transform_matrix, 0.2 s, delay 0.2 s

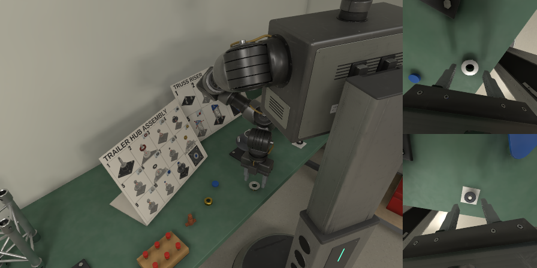R 323 -167 65, 0 0 -100, 77 -64 -1, 50. L 159 149 41, 0 0 -100, -78 -63 0, 62. Base. Camera -504 556 885, 75 -22 -62, -32 -95 -4
right matrix: 0.641 0.767 -0.004 0.323 0.767 -0.641 0.003 -0.167 0.000 -0.005 -1.000 0.065; gripper: 0.050
left matrix: 0.626 -0.780 -0.001 0.159 -0.780 -0.626 0.005 0.149 -0.004 -0.003 -1.000 0.041; gripper: 0.062
base: 0.000 0.000 0.000

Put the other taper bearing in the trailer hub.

right matrix: 0.642 0.767 -0.004 0.323 0.767 -0.642 0.003 -0.167 0.000 -0.005 -1.000 0.066
left matrix: 0.625 -0.780 0.003 0.159 -0.780 -0.625 -0.003 0.150 0.004 0.000 -1.000 0.024; gripper: 0.034
